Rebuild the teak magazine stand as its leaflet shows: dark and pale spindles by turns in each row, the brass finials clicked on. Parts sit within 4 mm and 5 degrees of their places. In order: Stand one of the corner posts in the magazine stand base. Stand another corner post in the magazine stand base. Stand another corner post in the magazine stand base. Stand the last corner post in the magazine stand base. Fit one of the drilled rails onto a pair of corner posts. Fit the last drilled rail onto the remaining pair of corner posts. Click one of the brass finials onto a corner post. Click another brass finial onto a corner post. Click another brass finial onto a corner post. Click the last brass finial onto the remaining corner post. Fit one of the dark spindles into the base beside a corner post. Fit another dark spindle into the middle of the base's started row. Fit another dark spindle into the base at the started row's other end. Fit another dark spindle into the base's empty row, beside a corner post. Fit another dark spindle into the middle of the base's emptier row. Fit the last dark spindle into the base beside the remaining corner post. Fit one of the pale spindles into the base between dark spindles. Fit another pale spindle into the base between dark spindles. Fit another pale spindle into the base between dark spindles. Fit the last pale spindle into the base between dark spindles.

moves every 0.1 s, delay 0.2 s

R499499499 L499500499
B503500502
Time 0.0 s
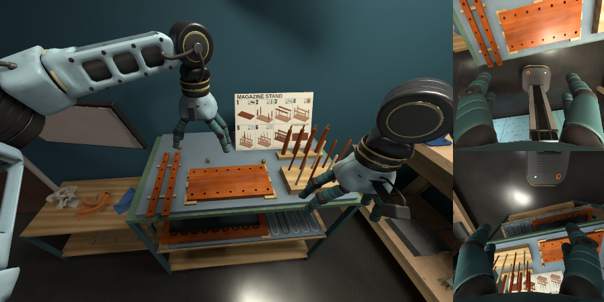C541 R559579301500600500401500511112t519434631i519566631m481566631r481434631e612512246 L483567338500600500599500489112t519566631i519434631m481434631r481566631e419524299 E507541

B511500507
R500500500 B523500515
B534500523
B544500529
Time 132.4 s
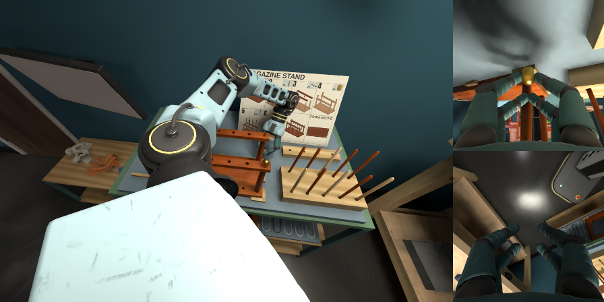C551 R624578184500600500420500561027t519479631i519522631m481521631r481479631e576551131 L538634362469579447586500448014t518515631i519484631m481494627r481506628e497554355 E568551

L499433499t500484492i500526487m500514492r500485491
L498434498t500482491i500528485m500517490r500483489e488479500
L497435496t500480490i500531483m500519488r500481488
L494443491499497501500t500481491
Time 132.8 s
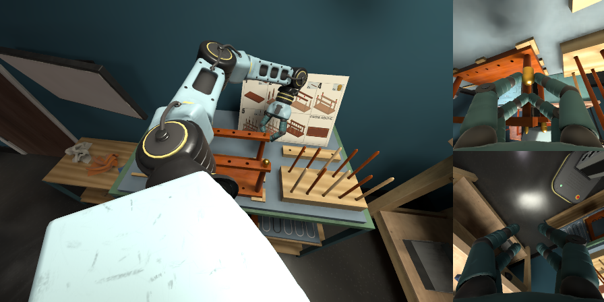C551 R624578184500600500420500561027t519479631i519522631m481521631r481479631e576551131 L538609362469580448586499449013t518514630i519484631m481495627r481506627e488545357 E568551

L490456486499493501500
L488471483499487501500
L488483483499483501500
L489491484499479501500
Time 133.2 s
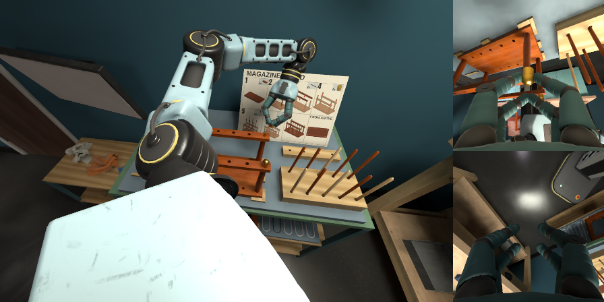C551 R624578184500600501420500561027t519479631i519522631m481521631r481479631e576551131 L536591359472580446588500453013t518514630i519485631m481495627r481505627e480542357 E568551

L489495484499478501500
L490498484499479500500
L490499485499483500500
L492501489499489500500
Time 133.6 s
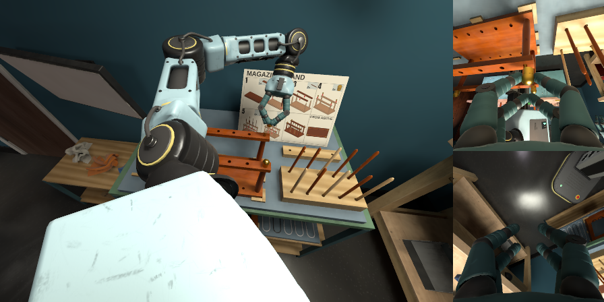C551 R624578184500600500420500561027t519479631i519522631m481521631r481479631e576551131 L534588354483579442596500472013t518514630i519485631m481495627r481505627e472544356 E568551

L495503493
L497504497500498500500t500487495i500524489m500512494r500489494
Lt500493498i500515494m500503499r500497499
L499501499
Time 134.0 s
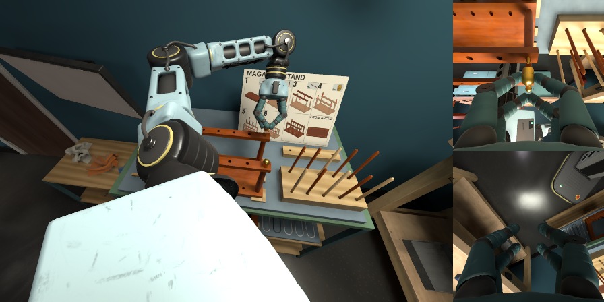C551 R624578184500600500420500561027t519479631i519522631m481521631r481479631e577551131 L531589349492579439599500488013t518514630i519485631m481495627r481505627e464548355 E568551

Lt500492497r500496498
hold
hold
L499500499
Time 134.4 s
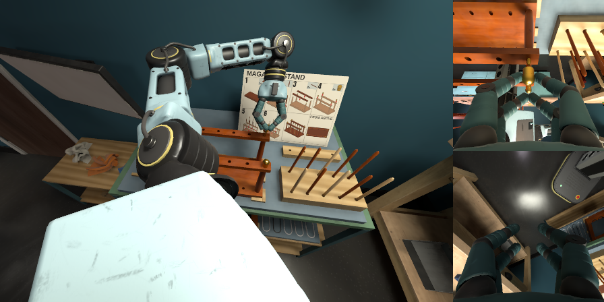C551 R624578184500600500420500561027t519479631i519522631m481521631r481479631e577551131 L531589349493579439599500488014t518515631i519484631m481494628r481507628e464549355 E568551

L499502499
L499504499
L499505499
L499506499
L499506499
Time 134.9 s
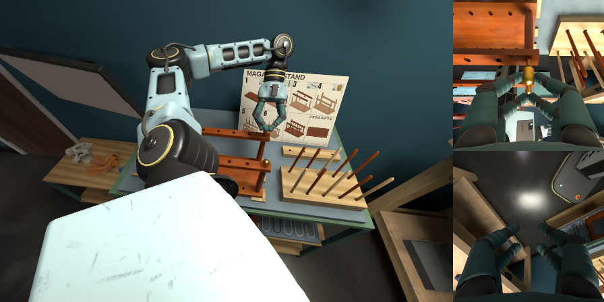C551 R624578184500600500420500561027t519479631i519522631m481521631r481479631e576551131 L531591349493579439599500488014t518515631i519484631m481494628r481507628e464549355 E568551

L499506499
L499505499
L499505499
L499504499
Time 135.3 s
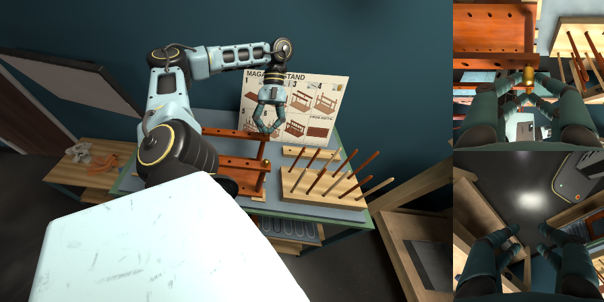C551 R624578184500600500420500561027t519479631i519522631m481521631r481479631e576551131 L531593349493579439599500488014t518515631i519484631m481494628r481507628e464549355 E568551

L500503499t500495498i500508497m500502499r500498499
Lt500500499i500499500m500501500r500501500
Lt500502500i500498500m500498500r500502500
L499500499t500504500i500496500m500496500r500504500
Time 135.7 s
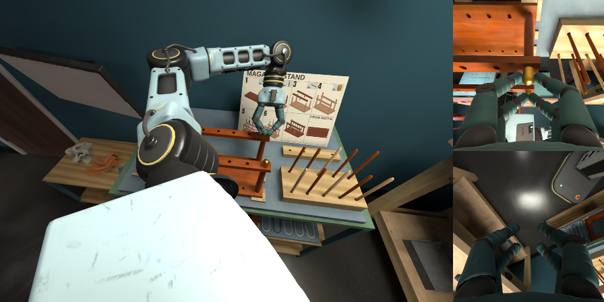C551 R624578184500600500420500561027t519479631i519522631m481521631r481479631e577551131 L531594349493579439599500488015t518516631i519484631m481494628r481507628e464549355 E568551

Lt500504500i500497500m500495500r500504500
Lt500503500i500497500
Li500499500m500493502r500506502
Lm500492502r500507502
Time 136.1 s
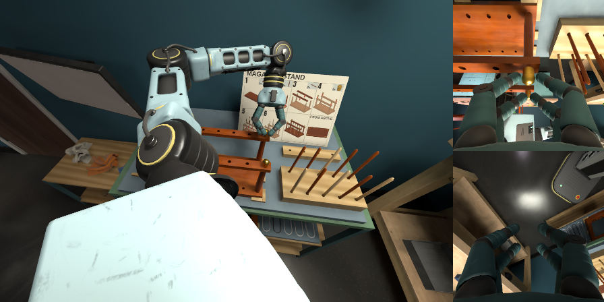C551 R624578184500600500420500561027t519479631i519522631m481521631r481479631e576551131 L531594349493579439599500488023t518520630i519480631m481490628r481511628e464549355 E568551

Lm500492502r500507502
Lm500494502r500506502
hold
hold
